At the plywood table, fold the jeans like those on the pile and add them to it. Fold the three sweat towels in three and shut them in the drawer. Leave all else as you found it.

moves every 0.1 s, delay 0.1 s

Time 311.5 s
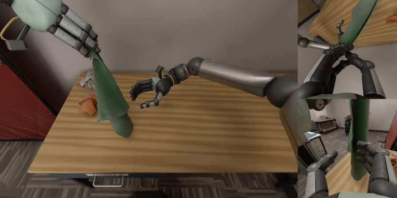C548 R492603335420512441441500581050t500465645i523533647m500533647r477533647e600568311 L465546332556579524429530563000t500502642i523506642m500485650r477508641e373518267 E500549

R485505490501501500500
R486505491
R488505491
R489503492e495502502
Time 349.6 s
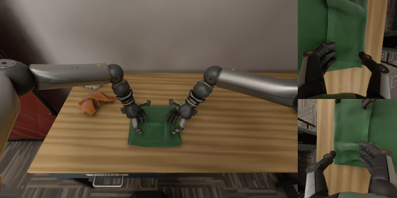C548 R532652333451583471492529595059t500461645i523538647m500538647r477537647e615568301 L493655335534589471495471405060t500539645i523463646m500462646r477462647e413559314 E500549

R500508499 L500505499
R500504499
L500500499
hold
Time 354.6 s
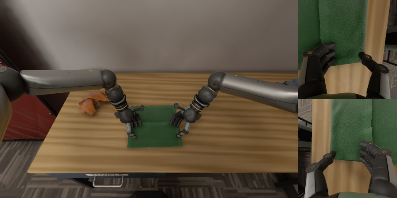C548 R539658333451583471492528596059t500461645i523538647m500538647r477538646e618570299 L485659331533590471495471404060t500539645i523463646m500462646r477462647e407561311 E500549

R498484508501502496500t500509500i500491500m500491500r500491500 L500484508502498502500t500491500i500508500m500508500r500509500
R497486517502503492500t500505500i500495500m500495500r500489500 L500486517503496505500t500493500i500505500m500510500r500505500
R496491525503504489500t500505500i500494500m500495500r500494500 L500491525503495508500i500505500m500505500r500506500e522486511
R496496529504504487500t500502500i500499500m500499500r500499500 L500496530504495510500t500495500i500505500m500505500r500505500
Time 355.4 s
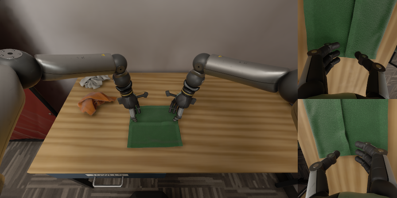C548 R537652352475595483509520598039t500471645i523528647m500528647r477527647e603561309 L484652351517597483512480403038t500529645i523472646m500473646r477474646e419554316 E500549

R496499530504505486500t500501500i500499500m500499500r500499500e454485520 L499498531505495510500t500499500i500501500m500501500r500500501
R496500530505504486500t500507498i500496499m500496499r500496499e452489517 L500500530504495510500r500499500
R497504529504503489500t500496501i500502500m500501500r500502500e452497512 L500504529504496507500
R498509527503502493500 L500509527503497504500
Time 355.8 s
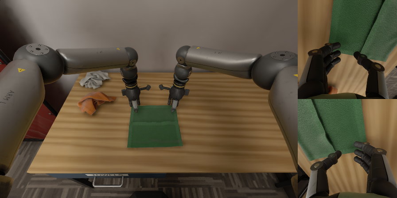C548 R536652366494599489519512597031t500476644i523524646m500525646r477524646e585555317 L484652365505599489521488403034t500526644i523474646m500474646r477474647e435552319 E500549

R499513522i500502501r500503501 L500514522
R499515515 L500516515501500501500
R500514508 L500514507
R500511502 L500510501
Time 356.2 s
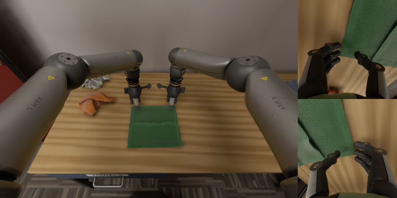C548 R536659375498600490521510597036t500472645i523527647m500526646r477526647e570559319 L484659374502600491523491403035t500527645i523474646m500474646r477474646e448558320 E500549

R500506498 L499505498
L499501498
hold
hold
R500500499 L500501499
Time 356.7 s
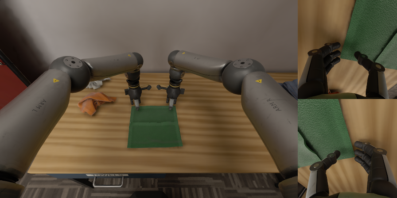C548 R536661375498600491521509597036t500472645i523526647m500526646r477527647e568562319 L484662375502600491523491403035t500527645i523474646m500474646r477474646e450560320 E500549

R500502499 L500502499
R500503498 L500503498
R500503498 L500503498
R500503498 L500503498
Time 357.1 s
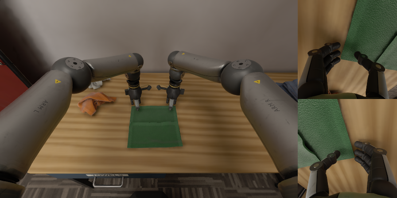C548 R536663376498600491521509597036t500472645i523526647m500526646r477527647e567562319 L484663375502600491523491403035t500527645i523474646m500474646r477474646e450561319 E500549

R500502498 L500503498
R500501498
hold
hold
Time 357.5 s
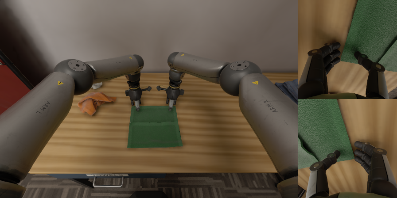C548 R536664376498600491521509597036t500472645i523526647m500526646r477527647e567563319 L484664375502600491523491403035t500527645i523474646m500474646r477474646e451562319 E500549

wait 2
L499499498
L499499497
R500499497
hold
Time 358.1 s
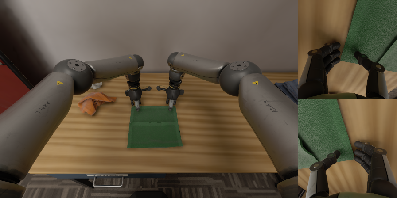C548 R536664376498600491521509597036t500472645i523526647m500526646r477527647e567563319 L484664375502600491523491403035t500527645i523474646m500474646r477474646e451562319 E500549

hold
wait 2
R500500498 L499501498
R500501498 L499502498
L500503497
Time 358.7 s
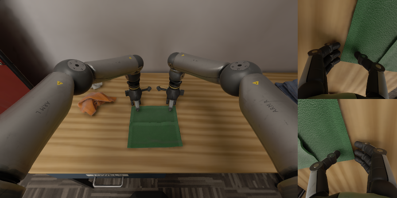C548 R536664375498600491521509597036t500472645i523526647m500526646r477527647e567563319 L484665375502600491523491403035t500527645i523474646m500474646r477474646e451562319 E500549

R500500498 L500503497
R500501498
Lm500499501r500499501
R500501499 Lm500498501
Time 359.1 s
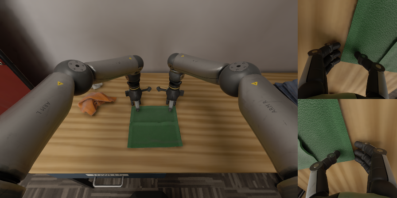C548 R536665376498600491521509597036t500472645i523526647m500526646r477526647e567564320 L484665375502600492523492403035t500527645i523474646m500475646r477474646e451563320 E500549

Li500499501
Lr500498501
hold
Ri500501500
Li500498501m500497501
R500501497t500503500i500497500m500498500r500497500 Lt500497500i500503500m500503500r500503500
R500501496t500504500i500496500m500496500r500496500 L500502496t500496500i500505500m500505500r500505500
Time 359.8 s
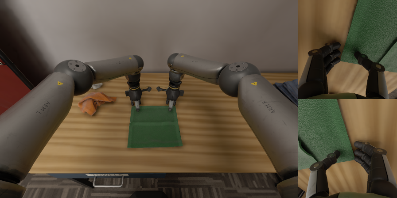C548 R536665376498600491521509597036t500472645i523526646m500526646r477526646e566564320 L484665375502600492523492403035t500527645i523474647m500474646r477474646e451563320 E500549

R500501495t500504500 L500502494t500496500
R499501495t500504500i500496500m500496500r500496500 L500502493t500496500i500505500m500505500r500505500
R499501494t500504500i500496500m500496500r500496500 L500502494t500496500i500504500m500504500r500504500
R500501494t500504500r500496500 L500502494t500496500i500504500m500504500r500504500
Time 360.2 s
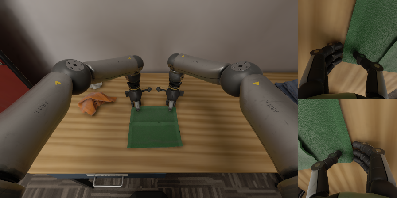C548 R536665375498600492521509597028t500476645i523521646m500522646r477522646e568564319 L484665374502600492523492403026t500523645i523479646m500480646r477479646e450562320 E500549

R500500495t500504500i500496500m500496500r500496500 L500502494t500496500i500504500m500504500r500504500
R500501495t500504501i500496501m500496501r500496501 L500502494t500496500i500504500m500504500r500504500
R500501495t500504501r500496501 L500502494t500496500i500504500m500504500r500504500
R499501495t500504500i500496500m500496500r500496500 L500502494t500496500i500504500m500504500r500504500
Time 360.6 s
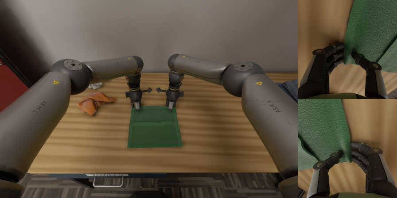C548 R536665374498600492521509597019t500481645i523517646m500518646r477518646e569564319 L484665373502600492523492403017t500519644i523484646m500484646r477484646e449562320 E500549

R499502495t500506500i500495500m500495500r500495500 L500502494t500496501i500504501m500504501r500504501
R500501495t500506500i500495500m500495500r500495500 L500502494t500496501i500504501m500504501r500504501
R500501495t500505500i500495500m500495500r500495500 Lt500496500i500504500m500504500r500504500
Rt500505500i500495500m500495500r500495500 Lt500495500i500506500m500505500r500505500
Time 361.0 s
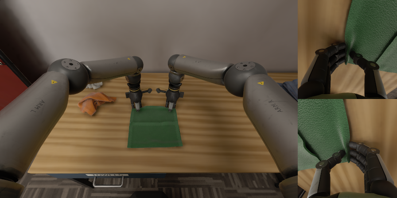C548 R535665373498600491521509597009t500486645i523512647m500513647r477512647e570564319 L485665372502600492523492403008t500514645i523488647m500488647r477488647e448562320 E500549

Rt500505500i500495500m500495500r500495500 Lt500495500i500506500m500505500r500505500
Rt500505500i500495500m500495500r500495500 Li500505500m500505500r500505500
R500502499t500501500i500495500m500494500r500494500 Lt500500499i500506500m500506500r500505500
Ri500495500m500493499r500494500 Lt500500499i500506499m500507499r500506499
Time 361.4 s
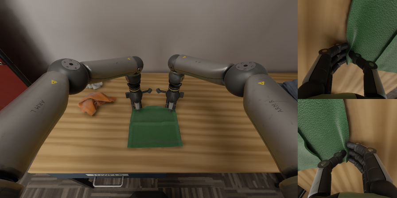C548 R535665372498600491521509597003t500489646i523507647m500510648r477507647e571564320 L485665372502600492523491403004t500512646i523494647m500490648r477493647e448562320 E500549

Ri500494500m500492499r500494500 Li500506500m500508499r500506500
Rm500492499 Lm500508499
Rt500508497i500498498m500495497r500497498 Lt500495498i500502499m500504498r500501499
Rt500516493i500494496m500491495r500494496 Lt500485494i500505497m500508496r500505497
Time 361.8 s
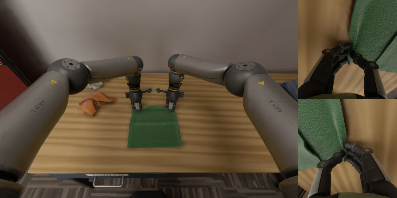C548 R535665373498600491521509597002t500486646i523502647m500507648r477501647e570564319 L485665372502600492523492403003t500515646i523499647m500494648r477498647e448562320 E500549

Rt500524489i500491495m500487494r500491495 Lt500478490i500509495m500512494r500509495
Rt500524488i500491496m500485494r500491496 Lt500477489i500509495m500514494r500509495
R500497498 L499498496
R501491497 L499492495
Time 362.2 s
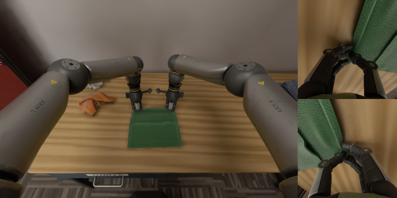C548 R535665372498600491521509597000t500491645i523496644m500509648r477494643e570564320 L485665372502600492523491403002t500511645i523504644m500492647r477504643e448562320 E500549

R501487495i500496498r500498499 L499487495
R501485493m500483493 L499485494
R501485491 L499486492
R500486491 L499486491r500503499
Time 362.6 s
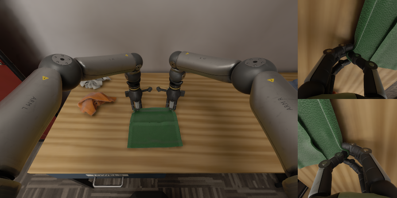C548 R535660370498600491521509597000t500492645i523496644m500509648r477492642e574561319 L485660370502600492523491403002t500511645i523505644m500492648r477504643e444559320 E500549

R501488492 L499487491
R500488492 L499488492
R500491493e502492500 L499492494
hold
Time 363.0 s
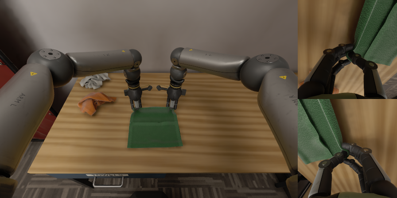C548 R535654367498600491521509597000t500492645i523496644m500509648r477492642e579557318 L485655367502600492523491403002t500511645i523505644m500492648r477505643e440555320 E500549

L499499498
hold
hold
R501496493501499500500 L499495493501501499500
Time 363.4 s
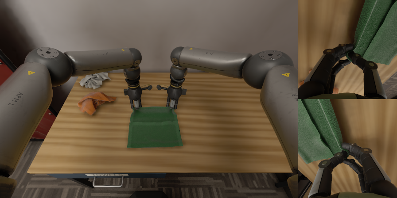C548 R535654367498600491521509597000t500492645i523496644m500509648r477492642e579555318 L485654367502600491523491403002t500511645i523505644m500492648r477505643e439554320 E500549

R501491486503498501500 L499491486503503499500
R502486478505496502500 L498485479505505498500
R502483473507495502500 L498482474507506498500e466485494
R503485470509495503500 L498484470509506497500
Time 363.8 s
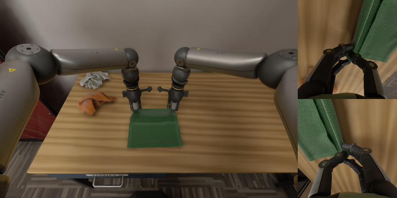C548 R536649360496600497516504599000t500492645i523496644m500509648r477492642e588553316 L485649360504600497518496402002t500511645i523505644m500492648r477505643e430551319 E500549

R503489468510494504500 L497489468510506496500
R503495467511493504500 L497495467512506496500
R503501467512494504500e534503481 L497500467513506496500
R503507466513495504500i500495497e531506481 L497506466513505496500r500503498e470522489
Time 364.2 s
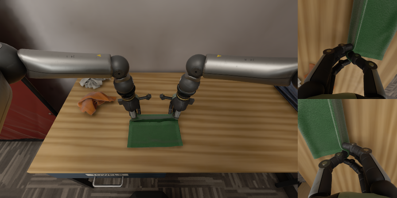C548 R536645348490599513508488599000t500492645i523497644m500510649r477492642e604551309 L485645347510599514509513401001t500510644i523504644m500491648r477505643e415548315 E500549

R503511467513496504500 L497510467512504497500e471542488
R503515468513497503500 L496515470512503497500e475552485
R502518471512498503500 L496518473512502498500e481545486
R502518475510499502500 L496518476511501498500e487533487
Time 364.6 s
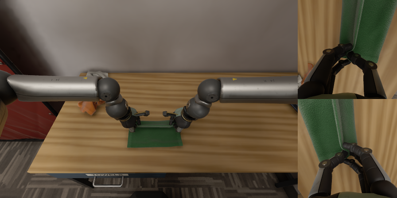C548 R536651335484594531504469595000t500492645i523497645m500510649r477492642e616556302 L484651335516594531505530405001t500510644i523503645m500491648r477505643e403562310 E500549

R503516480508499502500 L497516480509501498500e490522489
R503513485506499501500 L497513485507501499500
R503509490505499501500 L497509489505501500500
R502505494 L497505494
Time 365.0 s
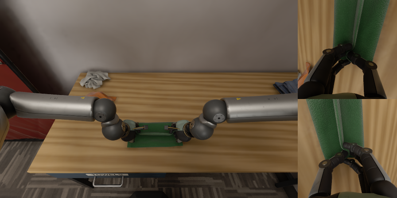C548 R536657328481589541504459591000t500493644i523498645m500510649r477492642e621563297 L484657327519589542505542409001t500509644i523502645m500491649r477504643e399573306 E500549

R503502497501500500500
hold
R502500500
R502500499 Lr500503499
R501499496t500508495i500504500m500493496r500510503 L498500496t500493495i500496500m500506496r500492502
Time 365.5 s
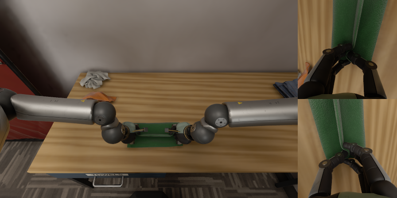C548 R537658327480588543504457590000t500493644i523498645m500510649r477492642e622565296 L484657327519588543505543410001t500509644i523502645m500491649r477504643e399575305 E500549

R501498493t500485500i500519502m500512498r500527505 L499499492t500514500i500482502m500487499r500476504
R500498491t500470501i500532502m500524498r500538505 L501498490t500528501i500468502m500481499r500463504e499516495
R499498491t500466501i500536501 L502497491t500531501i500464500m500473498r500470502e497532488
R499498492t500476500i500525500m500519499r500522500 L501497491t500522501i500475500m500480499r500478500e498542483
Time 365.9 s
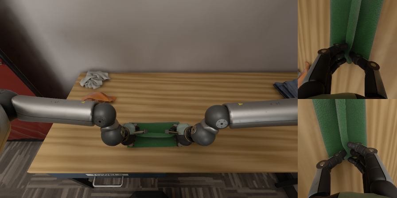C548 R537657325481588543504457590018t500483645i523514647m500519647r477513647e622565296 L484657324519588543505543410019t500518644i523487647m500482648r477485647e399578304 E500549

R499497492t500488499i500512499r500514499 L499498492t500511500r500488499e500542481
R500496492 L498498493e499532484
R500496492t500499500 L498497494501500499500e498516489
R500495492 L500498496e498506495
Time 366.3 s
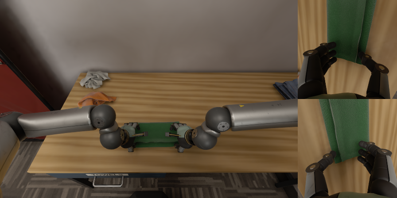C548 R537656321480588543504457590059t500461645i523537647m500537646r477536647e622565296 L484657321519589542504542410058t500539645i523463647m500463647r477463647e399594297 E500549

R500494494 Le500502499
R501496497
hold
hold
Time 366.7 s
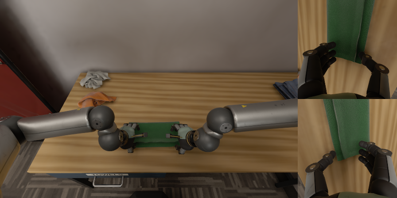C548 R537654319480588543504457590060t500460645i523537646m500538646r477538647e623564296 L484656320520588543505543410059t500539645i523463647m500462646r477462647e398595295 E500549

R499499499
hold
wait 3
R499499500
hold
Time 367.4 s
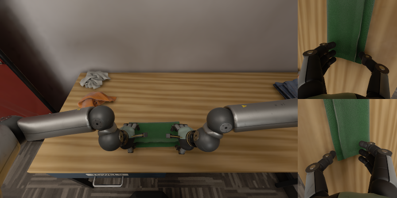C548 R537654319480588543504457590060t500460645i523537646m500538646r477538647e622564296 L484656320520588543505543410059t500539645i523463647m500462646r477462647e398595295 E500549

hold
hold
R502492500498499502500t500504500i500497500m500497500r500497500 L498492501498502501500t500496500i500504500m500503500r500503500e498487506
R504483501496499504500t500505500i500495500m500495500r500495500 L496483502495505502500t500495500i500505500m500505500r500505500e495474512
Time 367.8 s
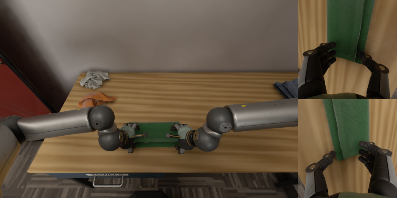C548 R537654319480588542504458591060t500460645i523537646m500538646r477538647e622564296 L484656320520588543504543410059t500539645i523463647m500462646r477462647e398595295 E500549

R507474503494499506500t500505500r500495500 L492474505492508502500t500495500i500505500r500505500e489460512
R509469503493498508500t500505500i500496500m500495500r500495500 L488471508490510503500t500499500i500501500m500501500r500501500e485453510
R508472502494497510500t500505499m500498500r500497500 L485474510493512504500t500494499i500503500m500503500r500503500e486457505
R505481501495497511500t500501500i500499500r500499500 L485481511496514505500t500499500i500502500m500501500r500501500e488467501
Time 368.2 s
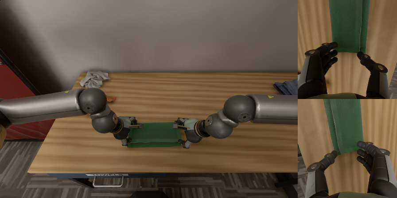C548 R540643321470589534505466594049t500466645i523533647m500533646r477532647e631558287 L480646323521593530491532406051t500535645i523467647m500466647r477466647e394579300 E500549

R505485502495497512500t500504500i500498500m500498500r500498500 L484485513498515505500t500496500m500502500r500502500e489472498
R506485503496497512500t500500501i500499500m500499500r500499500 L482486515498514505500t500489498i500507499m500506499r500507499e489472497
R507484502496497512500 L480487515498514506500t500498500i500501500m500501500r500501500e492471498
R506484501496497512500t500499500 L480487515498514506500t500502500i500499500e493470498
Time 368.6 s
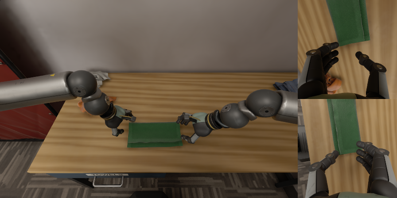C548 R542636322453585526506474596046t500468645i523531647m500532646r477531647e640556272 L472639329519596522468527409041t500529644i523471646m500470646r477470646e389566300 E500549

R505484501496498512500 L480488516498514505500t500505501r500498500e495471498
R505485501496498512500 L480490516498514505500m500499500r500499500e497474498
R504485501497498511500 L482491514499515505500e500476499
R503486500498498511500 L484493512499515505500e503481501
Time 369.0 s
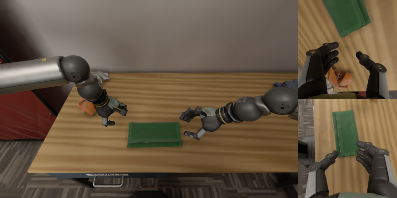C548 R545629323438576519507481598046t500467645i523531647m500532646r477531647e645556261 L464635337516598515447521418045t500532645i523469647m500469646r477469646e386553299 E500549

R503487500498498511500 L486495510498514505500e506482503
R502489500498498510500 L487497508498514505500e506481503
R501489500498498510500 L487497508499514505500e508480503
R501488500498498510500 L487497508499515505500e508481503
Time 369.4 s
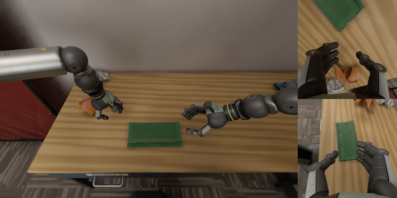C548 R546624323426566515506485599046t500467645i523531647m500532646r477531647e646557255 L457633341511599510429515431046t500532645i523469647m500469646r477469646e388544299 E500549

R500488499498498510500 L487498508499515505500e508488504
R500488499498498510500 L487498508498514505500
R500489500498499511500 L487498508498514505500
R500489500499499510500 L487499508499514504500
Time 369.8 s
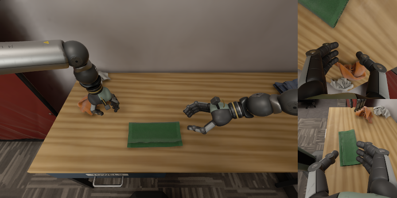C548 R546619323417554511505489599046t500467645i523531647m500532646r477531647e647557253 L452632345505600505414507449046t500532645i523469647m500469646r477469646e391538300 E500549

R500490499499499509500 L489499507499513504500e507490503
R499491498499499508500 L491498505499511504500e511485504
R500493498499499506500 L493498504499508503500e508490503
R500495499499499504500 L494499503499505502500e504496502
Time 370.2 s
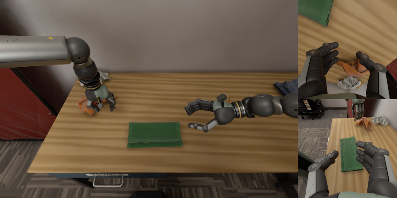C548 R546614323410543508505491599046t500467645i523531647m500532646r477531647e647558250 L447632348501600503406502466046t500532645i523469647m500469646r477469646e394534301 E500549

L497499501500503501500
hold
hold
hold
B503500500
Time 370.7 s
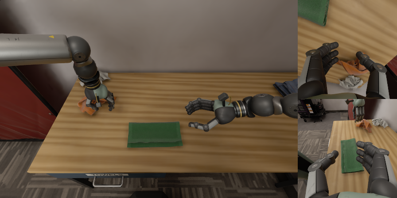C548 R546614323409541508505492600046t500467645i523531647m500532646r477531647e647558250 L446632349500600503405500469046t500532645i523469647m500469646r477469646e395533302 E500549

L499500499 B512499500
B524498500
B534497501
B543497501
